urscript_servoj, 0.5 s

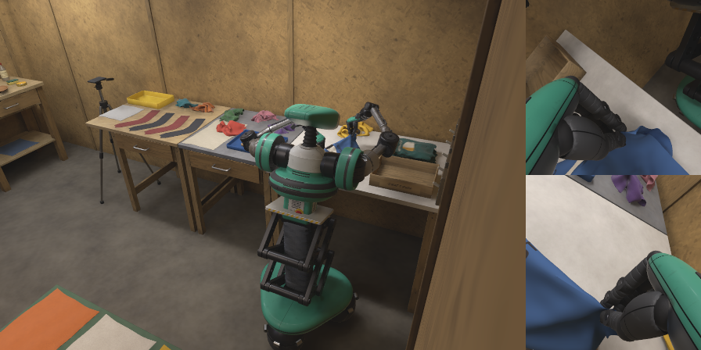R joints 107 22 -79 57 108 -70 -39, 670 -37 121, 0 2 -100, 32 95 2, 0, tips 15 38 125, 22 49 125, 3 48 125, -13 47 121, -28 49 109. L joints 80 50 -49 126 112 -85 -35, 361 69 123, -1 -2 -100, 32 95 -2, 0, tips 14 -41 125, 21 -53 126, 4 -51 126, -13 -47 121, -28 -49 110. Torso joints 139. Base. Camera -1394 -602 1164, 73 42 -53, 47 -88 -5
servoj([1.8678, 0.3801, -1.3705, 0.9884, 1.8818, -1.2297, -0.6725]) # right
rq_move(255) # right
set_thumb([0.015, 0.038, 0.125]) # right
set_index([0.022, 0.049, 0.125]) # right
set_middle([0.003, 0.048, 0.125]) # right
set_ring([-0.013, 0.047, 0.121]) # right
set_little([-0.028, 0.049, 0.109]) # right
servoj([1.3969, 0.8809, -0.8520, 2.1999, 1.9490, -1.4895, -0.6049]) # left
rq_move(255) # left
set_thumb([0.014, -0.041, 0.125]) # left
set_index([0.021, -0.053, 0.126]) # left
set_middle([0.004, -0.051, 0.126]) # left
set_ring([-0.013, -0.047, 0.121]) # left
set_little([-0.028, -0.049, 0.110]) # left
set_torso([0.139])
set_base([0.000, 0.000, 0.0000])

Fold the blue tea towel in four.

servoj([1.9547, 0.3379, -1.3277, 0.9073, 1.9000, -1.3296, -0.6654]) # right
set_thumb([0.019, 0.071, 0.109]) # right
set_index([0.019, 0.031, 0.116]) # right
set_middle([0.005, 0.040, 0.121]) # right
set_little([-0.027, 0.049, 0.109]) # right
servoj([1.5414, 0.8171, -0.8164, 2.1226, 2.0550, -1.5728, -0.5257]) # left
set_thumb([0.019, -0.075, 0.109]) # left
set_index([0.019, -0.032, 0.117]) # left
set_middle([0.005, -0.041, 0.120]) # left
set_base([0.000, 0.000, -0.0001])
